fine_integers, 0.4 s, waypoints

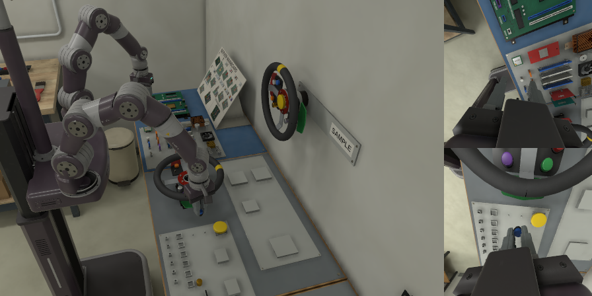R 438 -304 989, 1 0 -100, 96 28 1, 16. L 333 392 1063, 1 0 -100, 87 -50 0, 46. Base. Camera 247 -1178 1951, 23 76 -61, 96 -28 2
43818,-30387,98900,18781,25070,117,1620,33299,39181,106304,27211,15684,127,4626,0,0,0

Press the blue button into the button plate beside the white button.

45626,-21267,103208,18811,25088,74,0,33324,39191,106297,27193,15710,113,4626,17,-18,-1
